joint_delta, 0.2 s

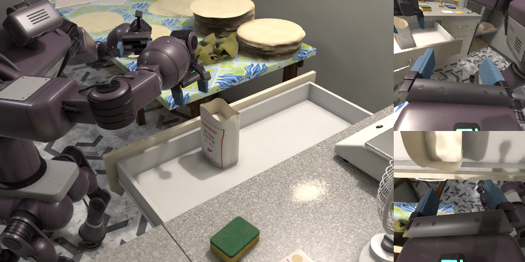R joints 124 36 -75 89 -93 93 114, 706 67 211, 11 -4 -99, -56 -83 -3, 94. L joints 14 50 34 141 131 -62 131, 460 254 261, 16 -98 -7, -99 -16 -2, 94. Torso joints 97. Camera 957 -992 858, -18 79 -59, 98 19 -3

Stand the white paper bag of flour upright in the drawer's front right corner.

R549469437472493504537500 L500501501501501500501500
